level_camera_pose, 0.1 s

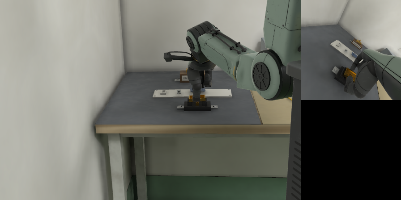R 126 445 1288, 1 100 7, 10 -7 99, 13, tips 22 34 129, 23 77 131, 8 55 75, -14 52 67. Camera 1300, -2 33 95, 100 5 0
R531611572501600507510493599013t500500500i500500500m500500500r500500500

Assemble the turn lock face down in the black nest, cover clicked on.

R531612572500600506510494599000t500505497i501493497r500499500
